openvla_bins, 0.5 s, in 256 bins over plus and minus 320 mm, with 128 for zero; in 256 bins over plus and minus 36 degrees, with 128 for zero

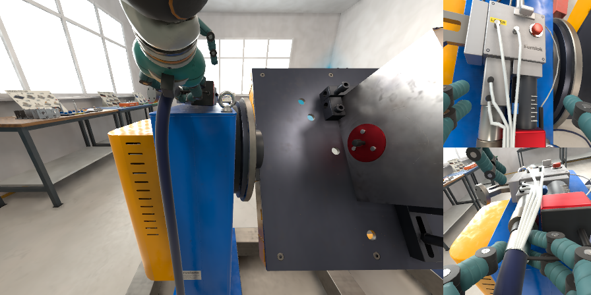R -94 -117 305, -25 -1 97, 96 9 25, 15, tips 0 -17 144, 12 18 146, -12 13 146. L -77 -220 390, 20 65 73, 97 -23 -6, 99, tips 0 58 145, 12 -58 147, -12 -57 147. Base. Head 0 20. Camera 1066, 0 -94 -34

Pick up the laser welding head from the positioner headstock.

128 116 124 129 128 128 1 128 128 128 128 128 128 128 128 128 128 128 128 128 128 128 200 128 128 128 128 128 128 128 128 128 128 128 128 128 128
